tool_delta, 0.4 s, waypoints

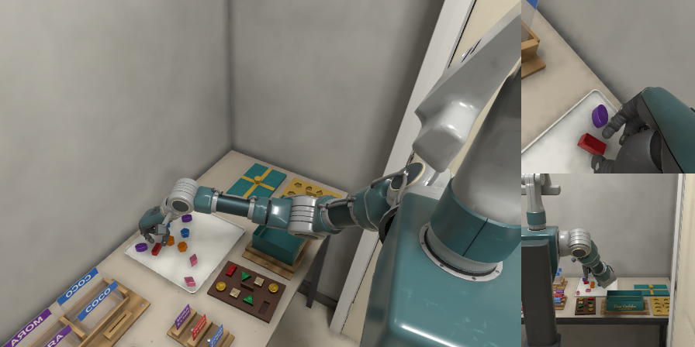R -277 771 627, 1 100 0, -97 1 24, 11, tips 15 29 124, 15 65 125, 6 43 74, -10 40 66, -21 39 59. Base. Camera 1628, 2 63 78, 100 -4 0

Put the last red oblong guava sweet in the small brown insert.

R499511514499500497501t500500500i500500500m500500500r500500499l500500500 B500500500
